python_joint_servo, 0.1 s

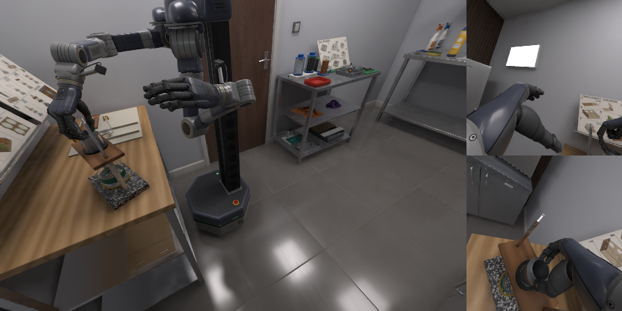R joints -19 90 -88 54 78 -54 16, 491 272 1104, 2 2 -100, 50 86 3, 41, tips 15 17 124, 24 74 126, 6 72 124, -10 43 56, -22 42 51. L joints 61 16 52 113 96 -100 -9, 240 477 1220, 92 -28 -26, -38 -63 -68, 96, tips 15 12 123, 21 -106 124, 4 -106 125, -13 -107 122, -28 -104 102. Torso joints 684. Base. Camera 272 955 1385, -32 -71 -62, -89 45 -5
right.servo_j([-0.331, 1.564, -1.538, 0.938, 1.367, -0.941, 0.279])
right.gripper.move(0.041)
right.move_thumb(0.015, 0.017, 0.124)
right.move_index(0.024, 0.074, 0.126)
right.move_middle(0.006, 0.072, 0.124)
right.move_ring(-0.010, 0.043, 0.056)
right.move_little(-0.022, 0.042, 0.051)
left.servo_j([1.060, 0.274, 0.904, 1.976, 1.682, -1.754, -0.161])
left.gripper.move(0.096)
left.move_thumb(0.015, 0.012, 0.123)
left.move_index(0.021, -0.106, 0.124)
left.move_middle(0.004, -0.106, 0.125)
left.move_ring(-0.013, -0.107, 0.122)
left.move_little(-0.028, -0.104, 0.102)
torso.move(0.684)
base.move(0.000, 0.000, 0.000)

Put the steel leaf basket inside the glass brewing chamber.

right.servo_j([-0.329, 1.562, -1.538, 0.939, 1.366, -0.939, 0.279])
right.gripper.move(0.040)
right.move_thumb(0.015, 0.016, 0.124)
right.move_index(0.024, 0.075, 0.126)
right.move_middle(0.006, 0.073, 0.124)
right.move_ring(-0.010, 0.042, 0.056)
right.move_little(-0.021, 0.041, 0.052)
